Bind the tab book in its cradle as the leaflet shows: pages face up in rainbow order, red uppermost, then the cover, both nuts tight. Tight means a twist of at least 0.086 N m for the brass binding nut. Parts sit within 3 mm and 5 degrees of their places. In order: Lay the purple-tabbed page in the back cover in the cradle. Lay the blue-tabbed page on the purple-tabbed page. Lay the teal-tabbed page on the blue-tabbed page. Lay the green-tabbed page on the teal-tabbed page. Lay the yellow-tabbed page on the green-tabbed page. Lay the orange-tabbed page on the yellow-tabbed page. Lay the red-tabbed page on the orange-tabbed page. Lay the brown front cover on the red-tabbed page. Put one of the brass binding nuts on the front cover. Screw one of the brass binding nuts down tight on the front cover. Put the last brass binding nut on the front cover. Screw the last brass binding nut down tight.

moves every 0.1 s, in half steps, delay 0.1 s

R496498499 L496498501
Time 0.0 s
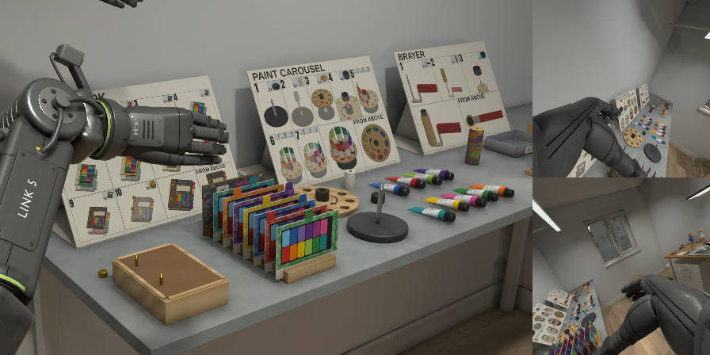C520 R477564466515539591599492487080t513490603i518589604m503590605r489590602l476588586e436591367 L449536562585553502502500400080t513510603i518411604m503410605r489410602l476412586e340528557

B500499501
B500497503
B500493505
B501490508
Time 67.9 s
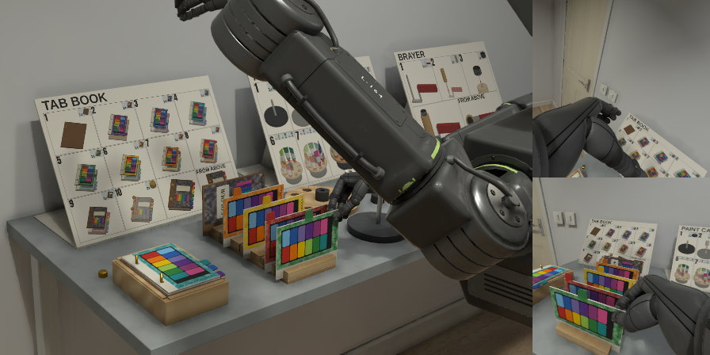C520 R539633570447579471439487578000t513536603i517545605m504544605r490540603l477541592e644579588 L480536556486553584599500517080t513510603i518411604m503410605r489410602l476412586e502528449

R498470499t505530481i499479489
R496440499r500499500
R486414492t504530481
R474406481e477452502
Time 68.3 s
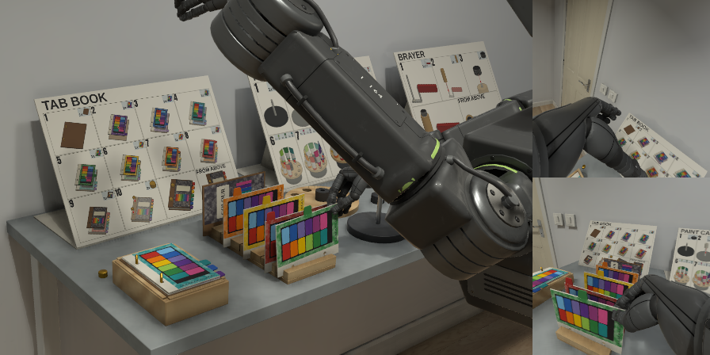C520 R538629570447579471439487578000t514537603i518545605m503544605r490539602l477540592e645577588 L480536556486553584599500517080t513510603i518411604m503410605r489410602l476412586e502528449

R462420471491506502500e455456505
R457444466483514502500
R455470465474522504500
R459488466468526504500
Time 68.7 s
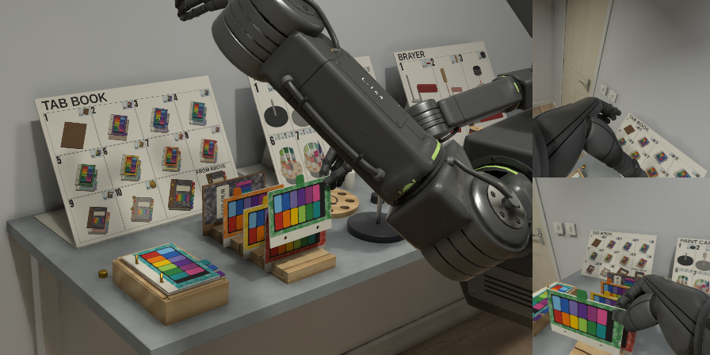C520 R532615566445578469442491581000t514537603i518545605m503544605r490539602l477540592e639570589 L480536556486553584599500517080t513510603i518411604m503410605r489410602l476412586e502529449

R461496469466530503500
R463498467466532503500
R463500467466532503500
R461500467465532505500t503529482
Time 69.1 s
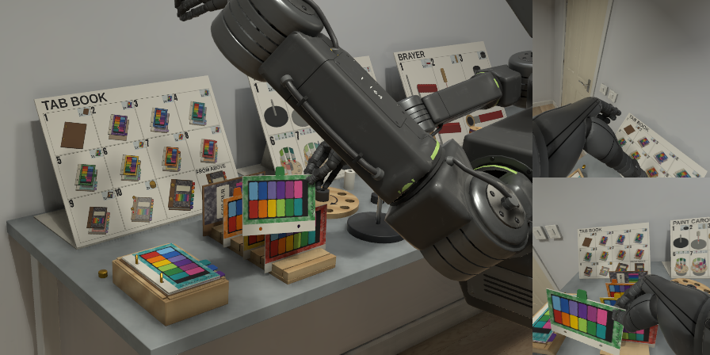C520 R525613561438570465457507590000t514537603i518545605m503544605r490539602l477540592e628570590 L480536556486553584599500517080t513510603i518411604m503410605r489410602l476412586e502528449

R461502467465532505500
R463502467466532503500
R463502467464532503500
R463500467464530503500
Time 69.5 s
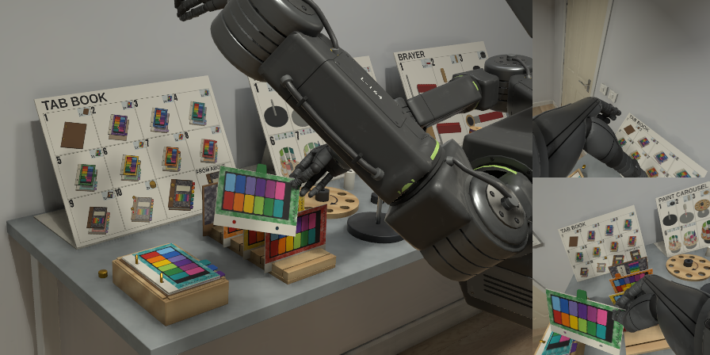C520 R517613555429561464475526593000t513537603i518545605m503544605r490539602l477540592e617572589 L480536556486553584599500517080t513510603i518411604m503410605r489410602l476412586e502528449

R462502465465530505500
R462504465465532505500e438510484
R462506465466532503500e442514485
R461508467466532503500e441508480
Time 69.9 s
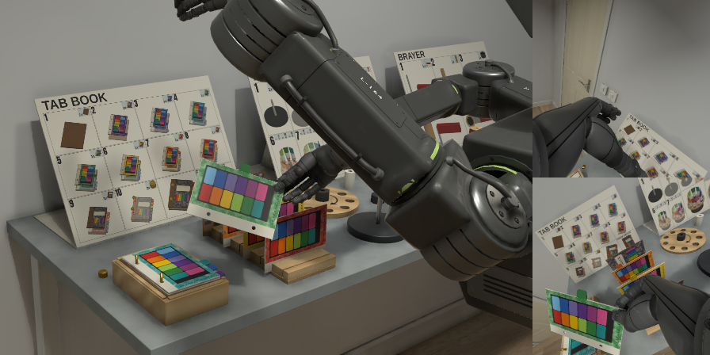C520 R510613549421551466492546588000t513537603i518545605m503544605r490539602l477540592e606575587 L480536556486553584599500517080t513510603i518411604m503410605r489410602l476412586e502528449

R462514465466530503500e442502478 Le499496502
R460520464464532503500e444506477
R460522463464532505500e443504472
R458524462465532505500e442510470
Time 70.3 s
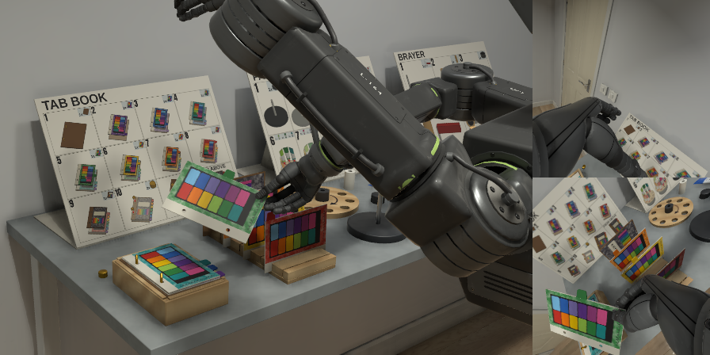C520 R502616544414543472507564576000t513537603i518545605m503544605r490539602l477540592e596576583 L480536556486553584599500517080t513510603i518411604m503410605r489410602l476412586e502527449

R458528462466530503500e446518469
R458532462466530503500
R458534462464532503500
R458534462465532505500t503528483i498478488m501488493
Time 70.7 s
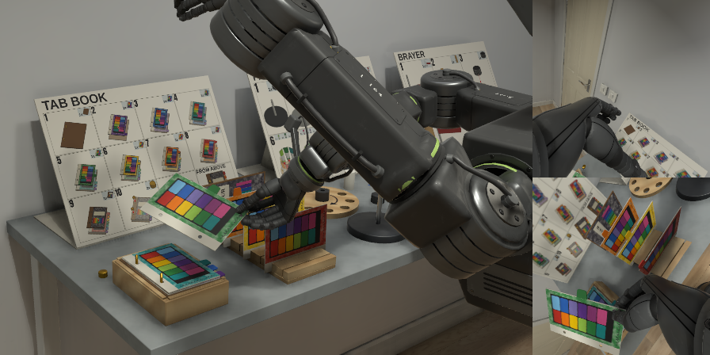C520 R494621537408535481519579558000t513537603i518545605m503544605r490539602l477540592e586579578 L480536556486553584599500517080t513510603i518411604m503410605r489410602l476412586e502528449

R458536462466532503500
R462538465466530503500
R472542474468526504500
R484544483474522504500
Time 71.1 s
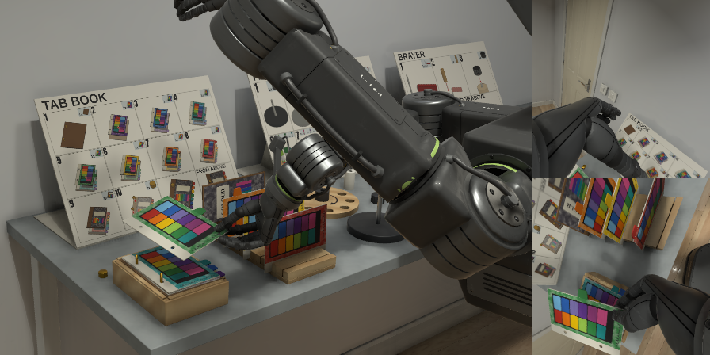C520 R486627531405531493526590535000t513537603i517545605m503544605r490539602l477540592e578587571 L480536556486553584599500517080t513510603i518411604m503410605r489410602l476412586e502528449

R496534491482516504500
R501520498489510501500
R502508499
hold
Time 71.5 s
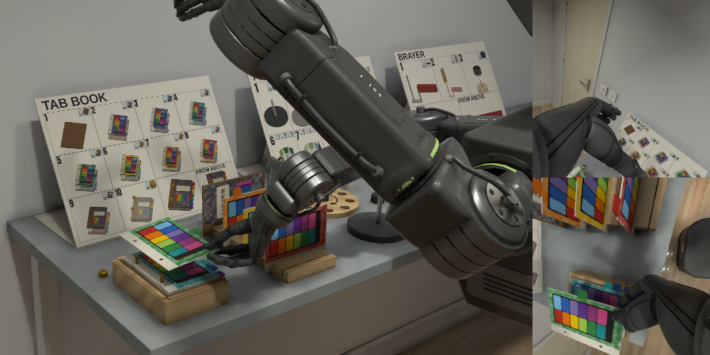C520 R484634529404528500528594520000t513537603i517545605m503544605r490539602l477540592e576593568 L480536556486553584599500517080t513510603i518411604m503410605r489410602l476412586e502528449

hold
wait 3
R504498501
hold
R504498501
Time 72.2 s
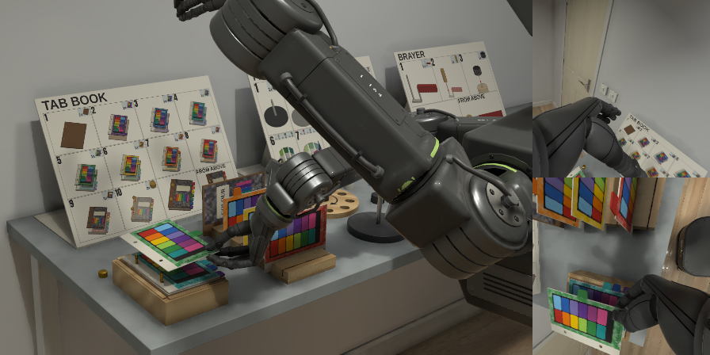C520 R484634530404529500528594519000t513537603i517545605m503544605r490539602l477540592e576594568 L480536556486553584599500517080t513510603i518411604m503410605r489410602l476412586e502528449

hold
Rt503528484i498477487
hold
R502500499
R502508499501502496500
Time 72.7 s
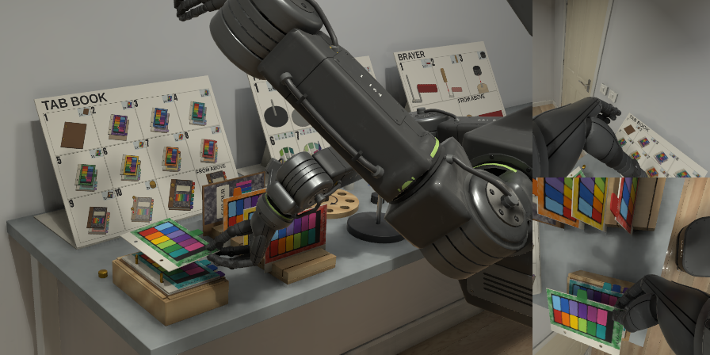C520 R484634530404528500528594519000t513536603i518544605m503544605r490539602l477540592e576594568 L480536556486553584599500517080t513510603i518411604m503410605r489410602l476412586e502528449

R503516497502504492500
R503516497502504492500
R503510497
hold
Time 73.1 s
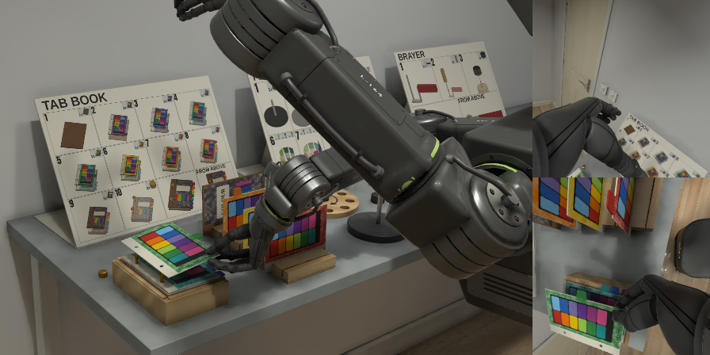C520 R484636529405532501531593519000t513536603i518544605m503544605r490539602l477540592e575594567 L480536556486553584599500517080t513510603i518411604m503410605r489410602l476412586e502528449

hold
hold
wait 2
R502498499499500498500
R502498499497500497500
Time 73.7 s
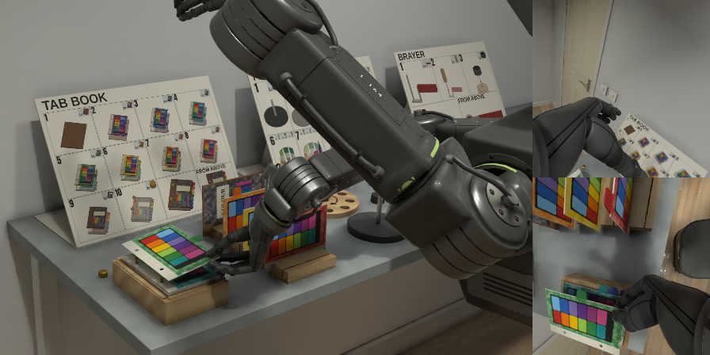C520 R484637529405532502532593519000t513536603i518544605m503544605r490539602l477540592e575594567 L480536556486553584599500517080t513510603i518411604m503410605r489410602l476412586e502528449

R502502499497500497500
R502506501
R502508501t502528484m502487492
R502508499501500498500
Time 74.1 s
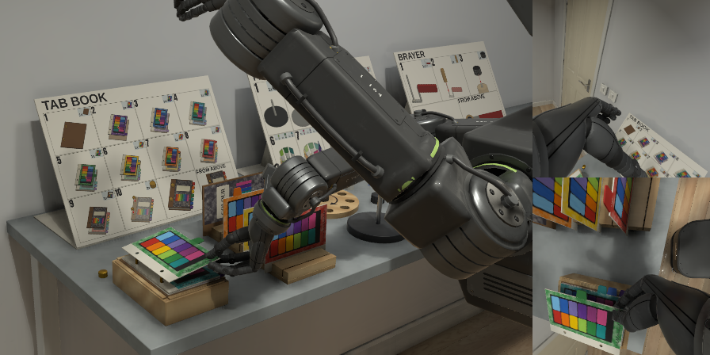C520 R484638529406534501534592518000t513536603i518544605m503544605r490539602l477540592e575595566 L480536556486553584599500517080t513510603i518411604m503410605r489410602l476412586e502528449

R501506498503500495500
R501504498506500491500
R501500498506500493500
R502500499505500495500
